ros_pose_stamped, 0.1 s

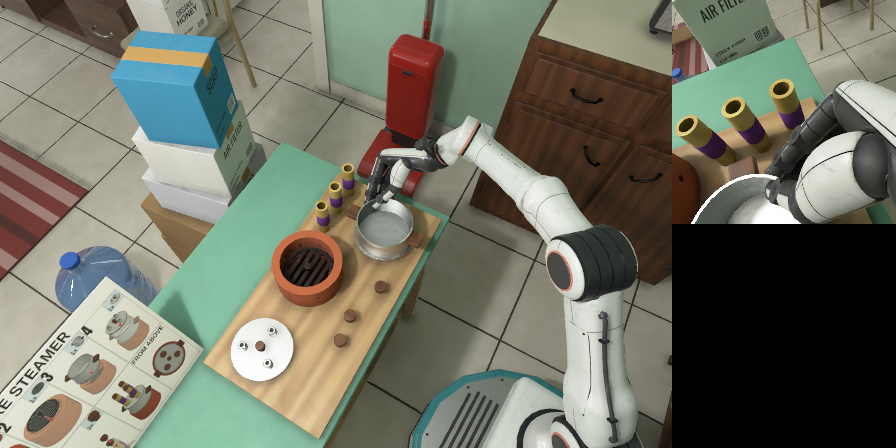R 690 -260 84, 12 72 -68, 88 -40 -27, 0, tips 21 55 176, 29 72 179, 6 76 177, -18 71 173, -39 73 155. Camera 356 289 1090, 32 -38 -87, -82 -57 -5
pose: {position: {x: 0.6896, y: -0.2605, z: 0.0842}, orientation: {x: -0.797, y: -0.453, z: -0.251, w: 0.311}}
gripper: {position: 0.0000}
thumb: {thumb_x: 0.0212, thumb_y: 0.0555, thumb_z: 0.1761}
index: {index_x: 0.0294, index_y: 0.0724, index_z: 0.1786}
middle: {middle_x: 0.0061, middle_y: 0.0763, middle_z: 0.1775}
ring: {ring_x: -0.0177, ring_y: 0.0712, ring_z: 0.1726}
little: {little_x: -0.0387, little_y: 0.0732, little_z: 0.1554}

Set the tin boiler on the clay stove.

pose: {position: {x: 0.6892, y: -0.2604, z: 0.0850}, orientation: {x: -0.797, y: -0.452, z: -0.250, w: 0.314}}
thumb: {thumb_x: 0.0245, thumb_y: 0.0835, thumb_z: 0.1645}
index: {index_x: 0.0280, index_y: 0.0553, index_z: 0.1712}
middle: {middle_x: 0.0065, middle_y: 0.0690, middle_z: 0.1741}
ring: {ring_x: -0.0172, ring_y: 0.0678, ring_z: 0.1711}
little: {little_x: -0.0391, little_y: 0.0737, little_z: 0.1554}
